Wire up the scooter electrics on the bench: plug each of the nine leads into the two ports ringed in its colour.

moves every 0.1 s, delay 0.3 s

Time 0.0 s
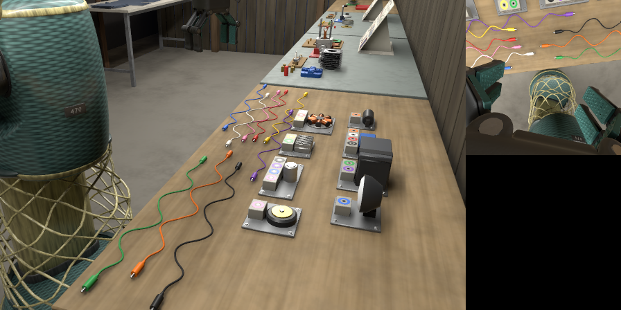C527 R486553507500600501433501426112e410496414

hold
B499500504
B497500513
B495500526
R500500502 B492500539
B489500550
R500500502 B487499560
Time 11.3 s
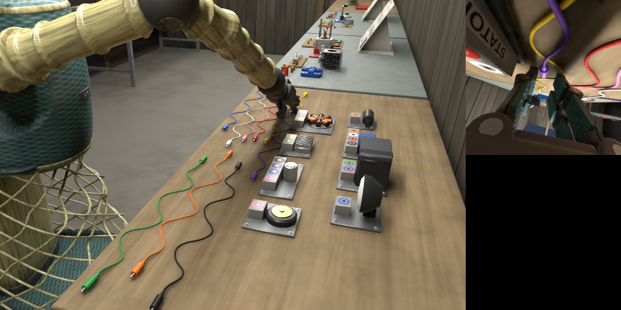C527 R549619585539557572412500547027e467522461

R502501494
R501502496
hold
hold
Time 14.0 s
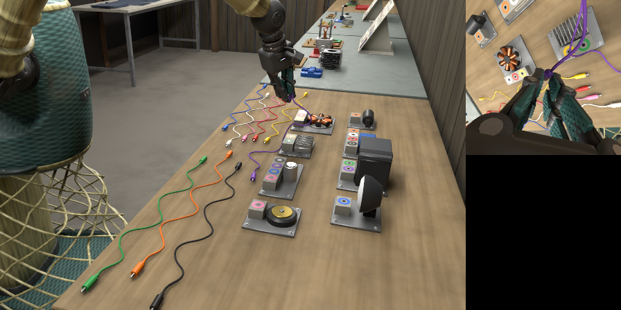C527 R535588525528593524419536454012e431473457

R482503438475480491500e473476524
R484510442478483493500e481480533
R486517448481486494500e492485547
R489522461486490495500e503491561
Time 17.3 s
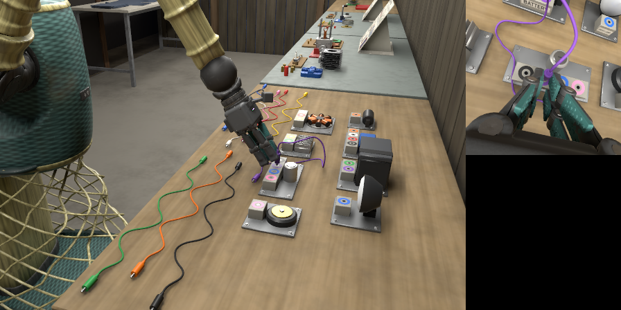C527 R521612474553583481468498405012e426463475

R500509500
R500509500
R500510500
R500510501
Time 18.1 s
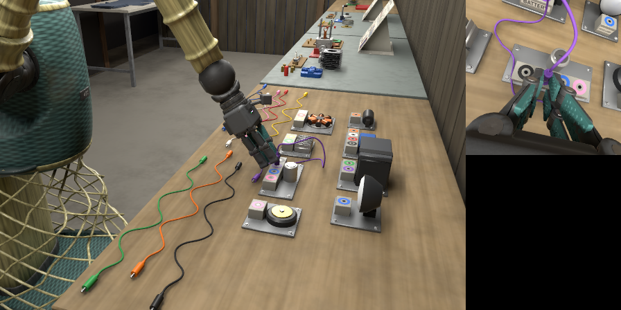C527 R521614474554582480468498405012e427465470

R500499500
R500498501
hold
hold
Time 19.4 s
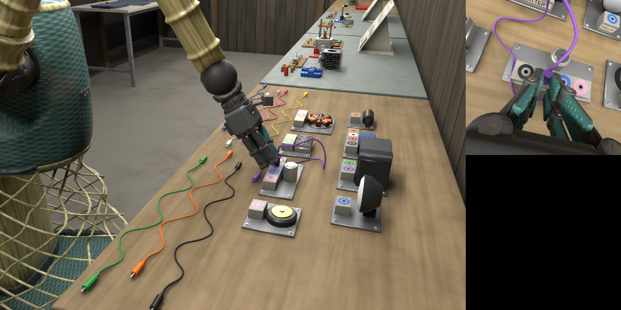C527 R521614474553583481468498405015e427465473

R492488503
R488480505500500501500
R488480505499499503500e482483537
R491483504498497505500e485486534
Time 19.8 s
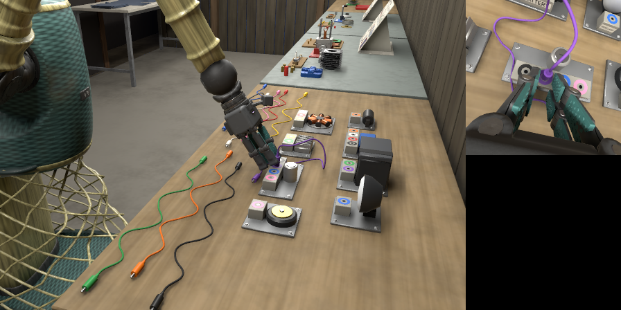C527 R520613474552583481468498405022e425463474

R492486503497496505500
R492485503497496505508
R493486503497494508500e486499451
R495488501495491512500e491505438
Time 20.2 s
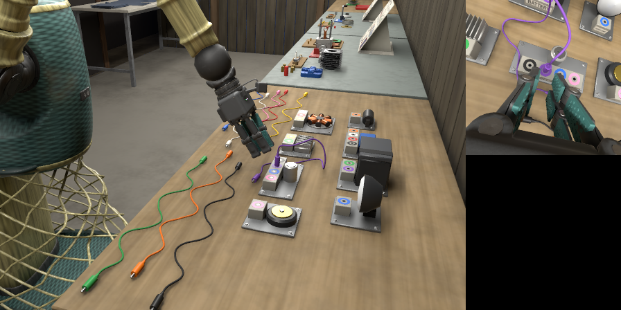C527 R516605476549585481471495404022e418456486

R495490501494489515500e496511441
R495489503494488517500
R494486503492485521500
R494484501490482524500
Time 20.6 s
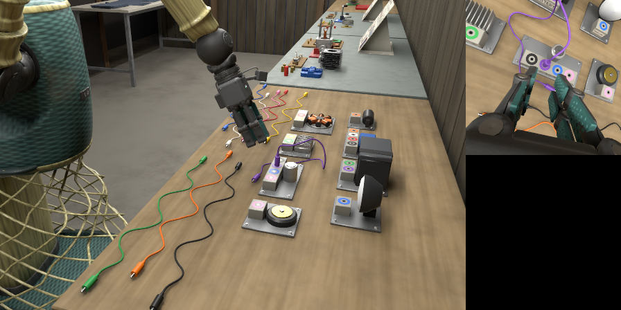C527 R513599477539590480483485403030e413458464

R495485501489482526500
R497488499489482526500e523516497
R500493493489481526500e528518503
R503500488489481526500e532519511
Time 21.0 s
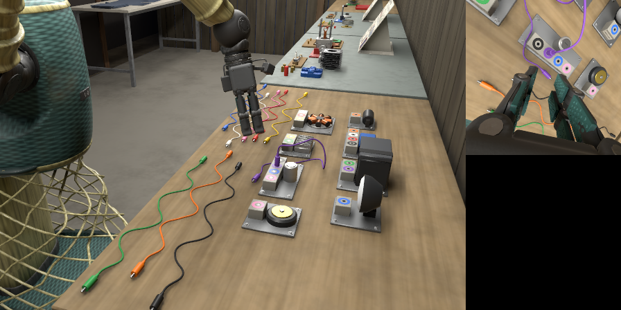C527 R510594478518595476508474404030e415463452

R505507488489481526500e536522518
R506512489488481526500e538524523
R507516490488481526500e538526526
R506518491488482525500e537526527
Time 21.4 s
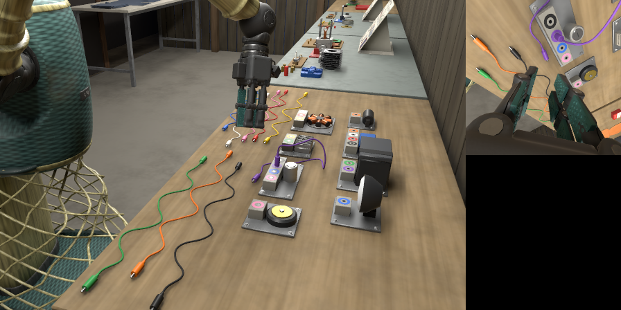C527 R509591475486590460550471418030e430472455

R505519492489482524500e534526527
R504520492490483522500e529525525
R503520493492487518500e524523521
R502518494494490513500e518519515
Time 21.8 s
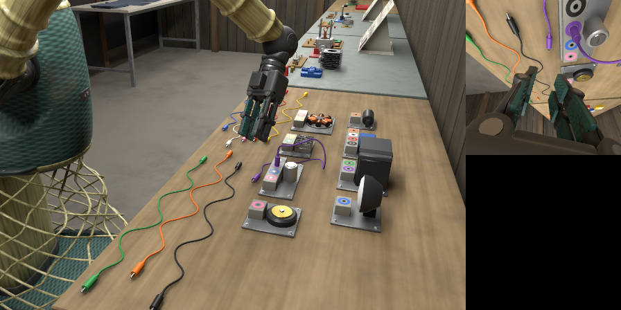C527 R512596471470576442576482437030e442481463

R501514495e511513507
R501510496e506507501
R501504497499500500500e503503499
Re501501500
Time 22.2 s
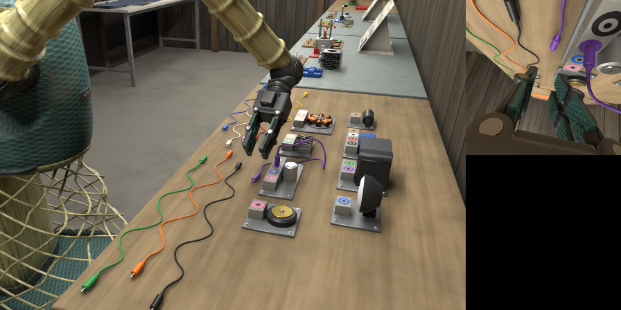C527 R513605468464559427590499456030e452491471

R500500501
hold
R499501501500500499491
R498505502498501496500
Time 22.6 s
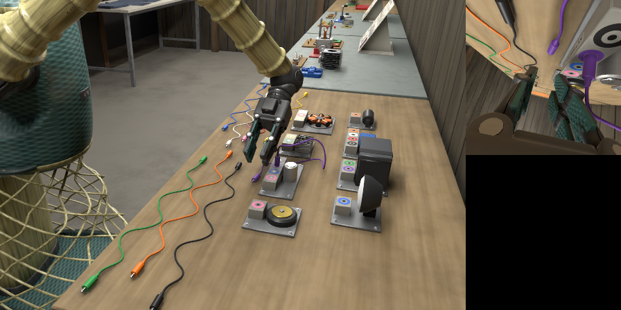C527 R514608467464557426590500457030e454493472

R497508504497501493500
R496509505496501491500
R497509504497501492500
R498511502498501496500
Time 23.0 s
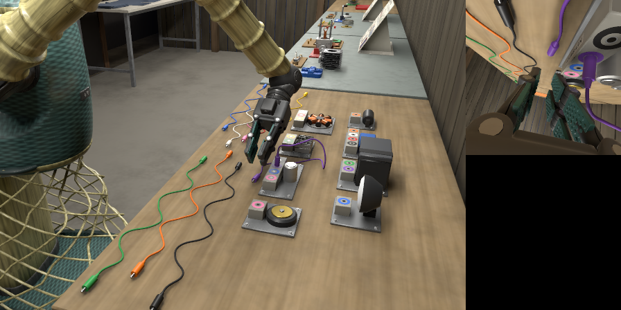C527 R513608467465557425590497456021e454493473

R499513501
R500511500
R500508500
R500505500e502504496
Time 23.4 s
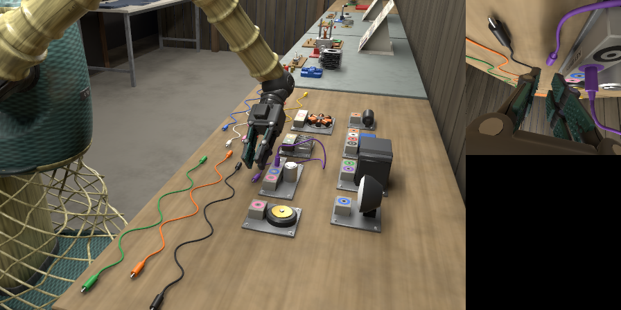C527 R512614469470556423588486455021e455493477

R500504500
R499502500
R498500501
R496499503
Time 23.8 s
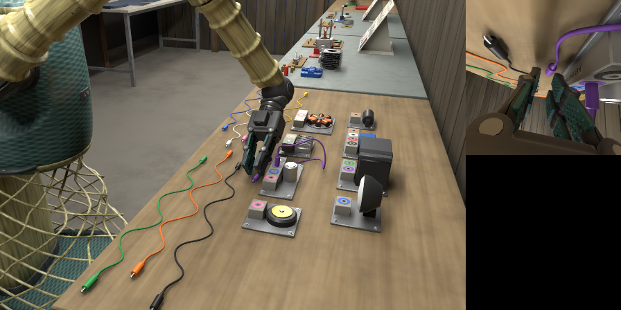C527 R512617469470556423588486455021e457495477

R495500503501500502500
R495501502505500508500
R497502502507500512500
R498503501504500508500
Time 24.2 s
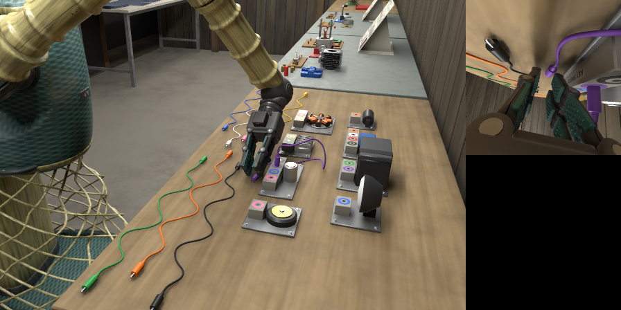C527 R511617470470556423588486455021e456495476

R498504501
hold
R500502500
R501501500500500500479
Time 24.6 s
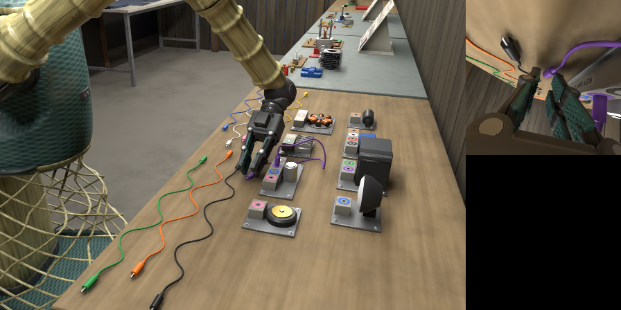C527 R509618470463557427589500455021e458497474

hold
R500500500
hold
hold
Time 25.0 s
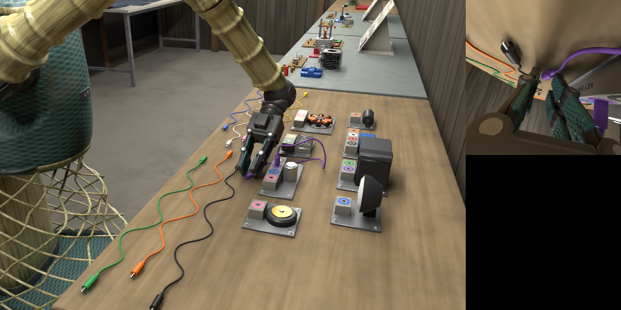C527 R509619470463557427589500455021e458498474

hold
hold
hold
hold
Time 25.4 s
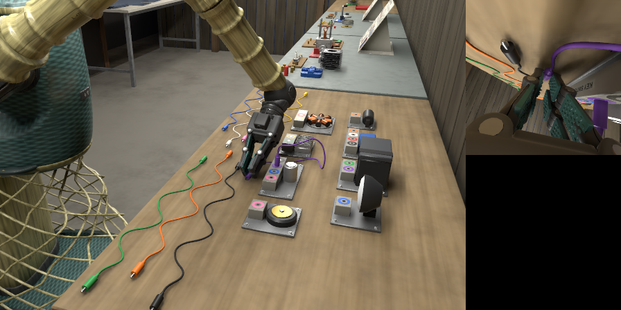C527 R509619470463557427589500455012e458498474

R500489502501501499500e495494496
R501475503501502497500e488485494
R501461504503506491500e479473489
R501452506506511486500e470465483
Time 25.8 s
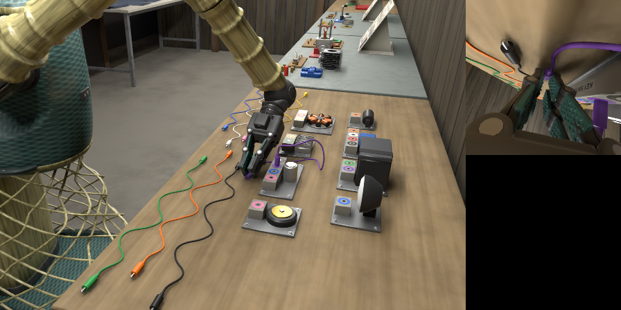C527 R509619470463557427589500455012e458498474

R504446509509515481500e464462480
R508447513510517478500e462465480
R514455519510518476500e468472485
R521467524510519475500e476480490
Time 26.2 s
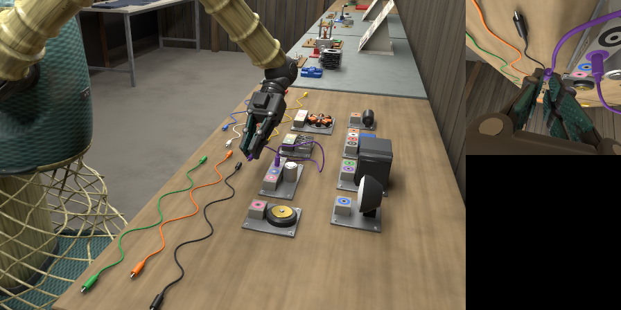C527 R510604472465565433584491447012e449487469

R530480522510519475500e485488492
R536490516511519474500e490494492
R539497505511518474500e492498489
R541498495511518474500e492499486
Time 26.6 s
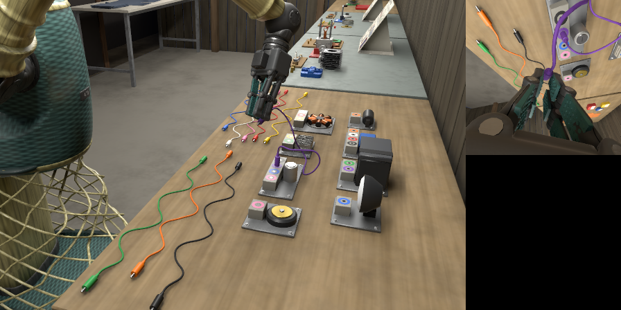C527 R517583482479587455556473422012e434473462

R541500488511519474500e492499484
R541503483511519473500e493499486
R543508481510518473500e497500491
R543514481510518474500
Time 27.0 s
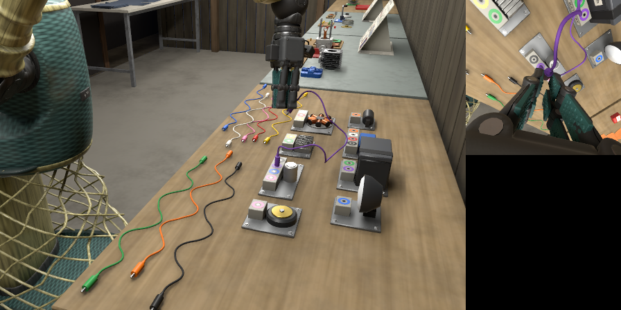C527 R532581483500596471526472408012e432473459

R541526482510517476500
R536535483509515478500
R526536488506512482500
R516532493504508488500
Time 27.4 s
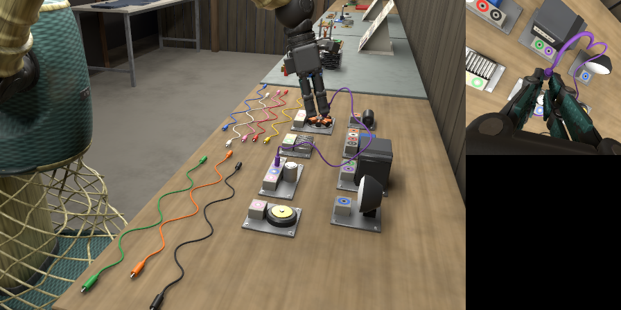C527 R553585475534592483485487402012e433474456

R509523496502504494500e513507521
R505515496500501498500e509507509
R502508498e505504503
Re502501501
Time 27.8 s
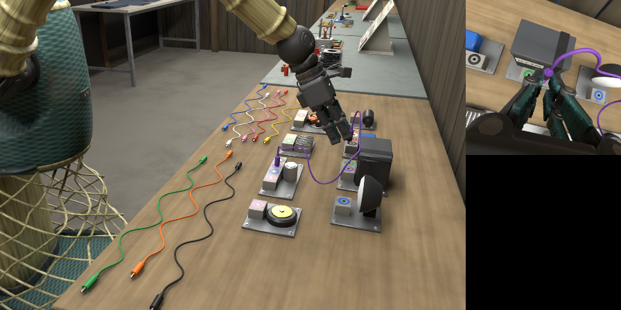C527 R563597471551585484469501405012e438476465

hold
hold
R500501499
hold
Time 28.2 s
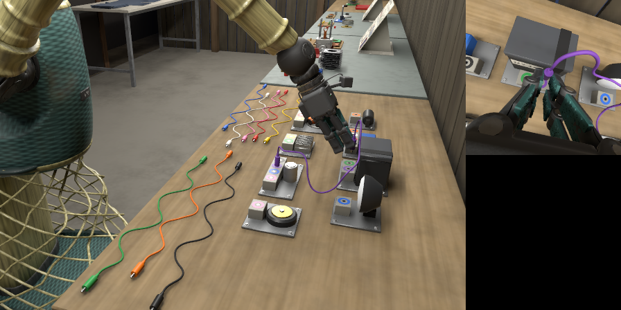C527 R564601470552584484468502405012e440478467

hold
hold
hold
hold
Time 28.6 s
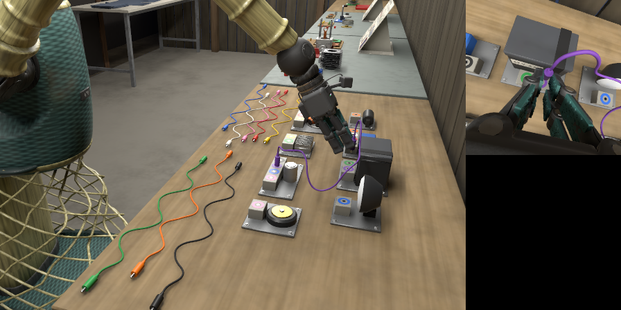C527 R564602470552584484468502405012e441478467

R499507500500500499500
R499515500499500498500
R499519501499501498500
R499518501
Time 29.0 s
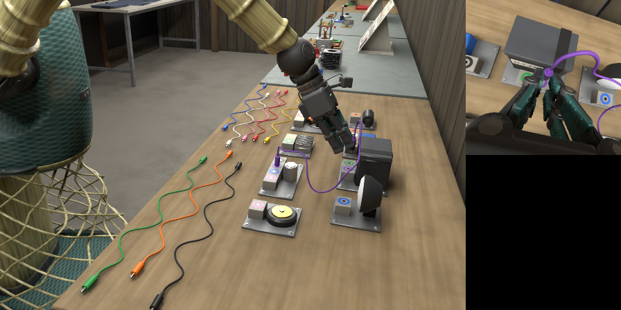C527 R564602470552584484468502405012e441478468

R499515500500500499500
R500512499
R500509501e504504503
R500507501e504504501
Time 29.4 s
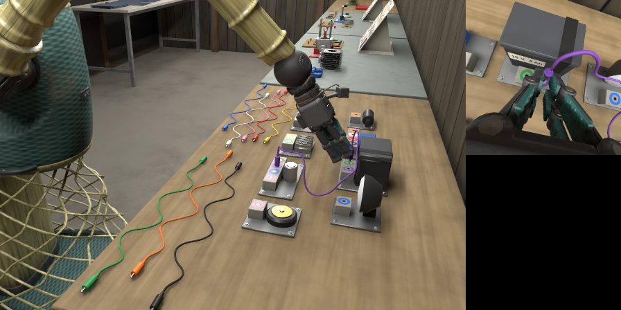C527 R564609470554583483468502405012e444479476

R500507500e503503503
R500506500e503503504
R499507500e503504502
R499509499e504504500
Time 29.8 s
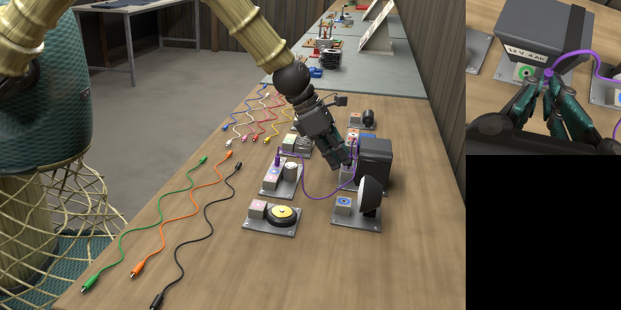C527 R564613470555582483468502405012e446481478

R499511499e505505499
R500512499e505507496
R500514499e505508495
R500515500e506508494
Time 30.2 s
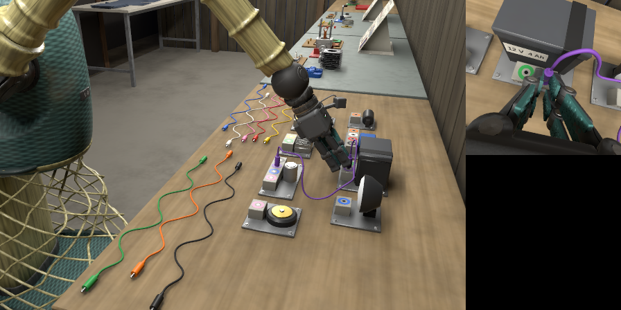C527 R564614470556581483468502405012e447482482

Re505507492
R499510500500500503500
R499506500
R499502500
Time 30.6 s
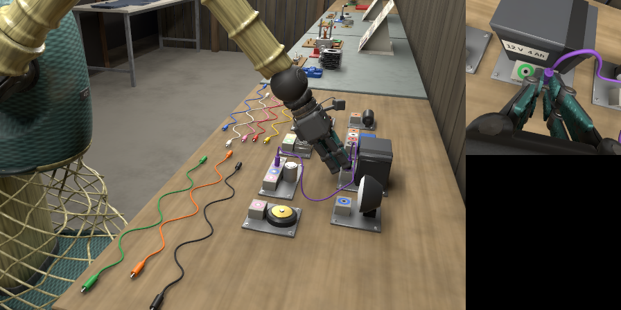C527 R564615470556581483468502405012e448482485

R499500500
R500498500
R500497500
hold
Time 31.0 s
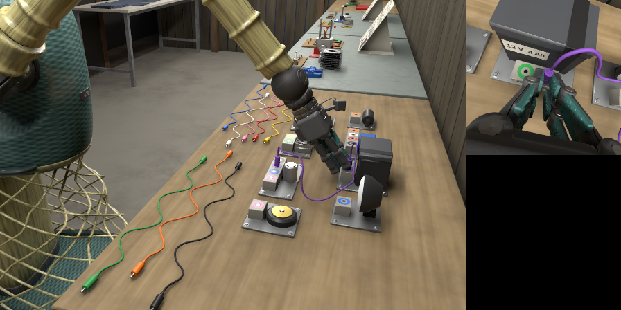C527 R564615470555582483468501405012e447482483

hold
R500499500500500500500
hold
hold
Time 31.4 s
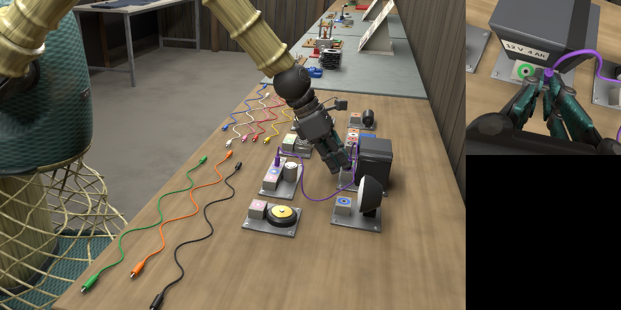C527 R564615470554583483468501405012e447483479

hold
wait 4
R500500500500500500510
hold
hold
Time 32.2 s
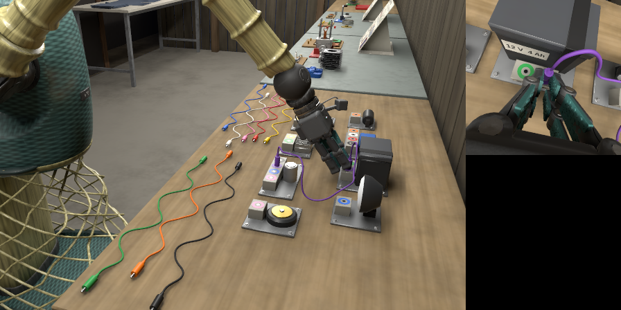C527 R564615470554583483468501405012e447483478

hold
hold
R496491501500500499500
R492479502500500499508
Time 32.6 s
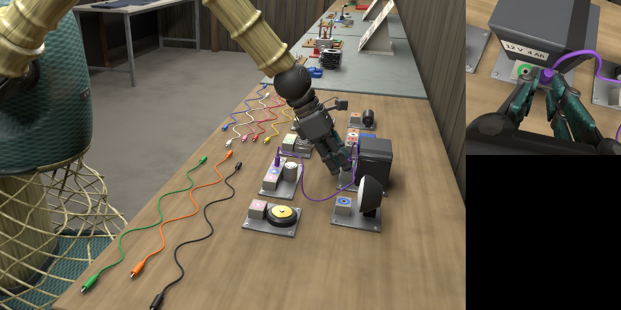C527 R564615470554583483468501405022e447483478

R488464504503503501500
R485454505508506504500
R482452504515511508500e467487438
R478453504522517512500e469494436
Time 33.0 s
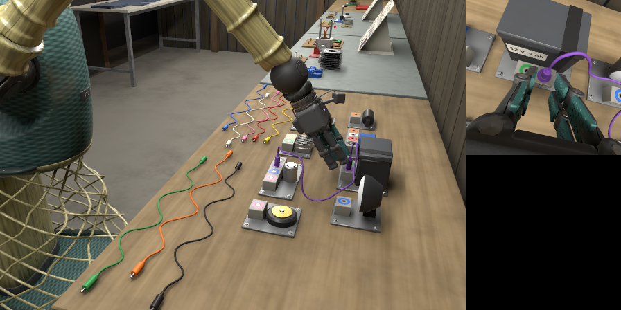C527 R562609471554582483468502405030e444480479

R474460507525519514500e472501439
R471469507526519514500
R468480506527519514500
R466488506526519514500
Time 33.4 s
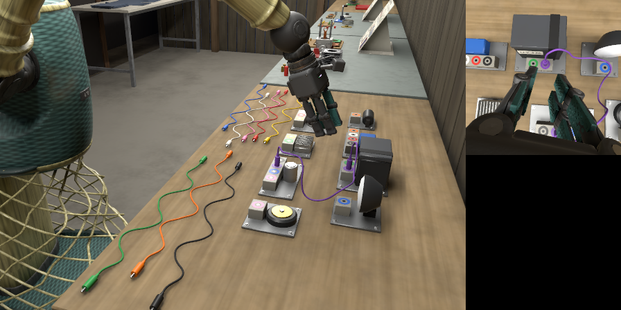C527 R553589473541591495448519417030e431473456

R464496507526520515500
R464502507526520514500e480518453
R464509506527520514500
R464513504527519514500
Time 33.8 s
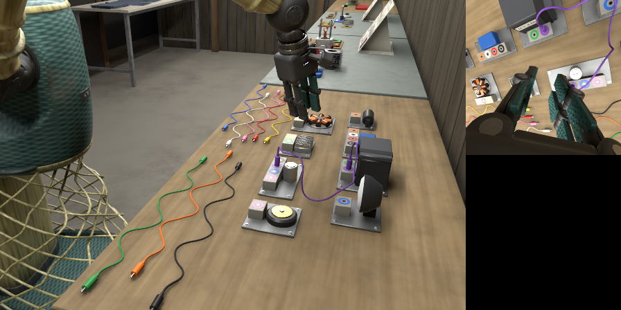C527 R539581475524594522422532446030e420475435

R464518505527519514500
R465523506526519514500
R466529506525519514500
R468534505524518513500
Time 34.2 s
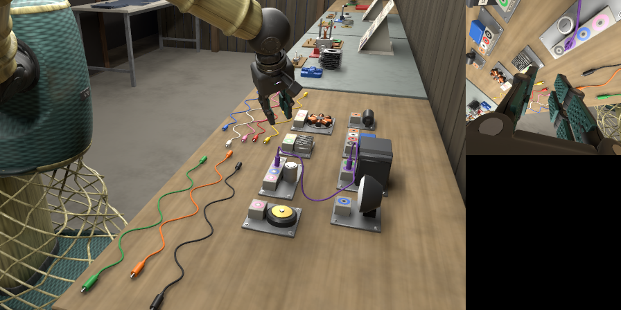C527 R523585477517584551405528484030e411483416

R471535505521515511500e482550456
R475532504516512509500
R483524503509507505500
R489514503504502502500
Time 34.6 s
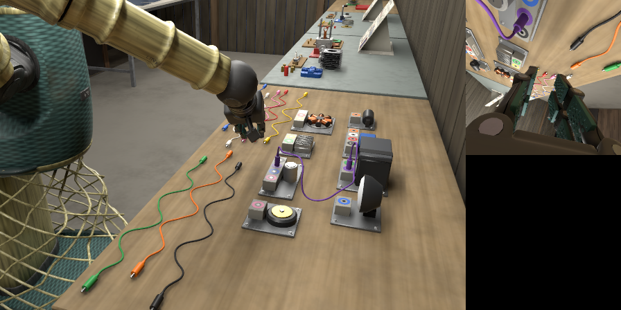C527 R509598480520565573402509518030e403499396

R494507502
R498503501500500500500
hold
hold
